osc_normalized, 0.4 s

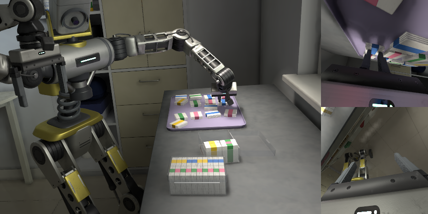R 316 -342 308, 0 0 -100, 0 -100 0, 110. L 400 532 32, -34 62 -71, -88 -48 0, 20. Base. Camera 1012 -797 518, -56 76 -33, 82 57 -8

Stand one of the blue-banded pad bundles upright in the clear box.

[0.000, 0.000, 0.000, 0.000, 0.000, 0.000, -1.00, 0.040, 0.023, 0.000, 0.000, 0.000, 0.000, 0.64, 0.000, 0.000, 0.000]
